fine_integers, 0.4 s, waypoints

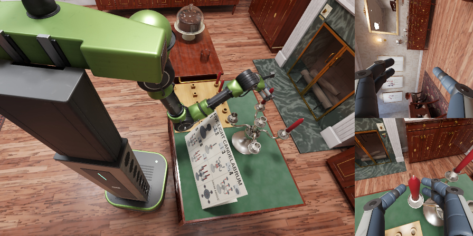R 314 -756 1103, 2 -78 -63, -99 -8 7, 31, tips 0 -25 145, 12 24 146, -12 24 146. L 501 325 1083, 95 24 -18, -17 -4 -98, 80, tips 0 49 146, 12 -48 147, -12 -48 147. Base. Camera -347 -345 1817, 53 5 -85, 12 -99 2
31425,-75623,110346,17705,-15882,7801,3126,0,-2467,14526,1151,2358,14609,-1152,2381,14617,50134,32550,108304,-14580,11407,-9460,7978,0,4900,14602,1151,-4788,14690,-1151,-4788,14690,0,0,0

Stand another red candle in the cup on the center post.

33180,-70134,110177,17706,-15878,7802,3786,0,-2766,14526,1151,2657,14609,-1152,2683,14617,50149,32520,108305,-14594,11401,-9471,7995,0,4924,14600,1152,-4789,14646,-1152,-4789,14646,20,34,2
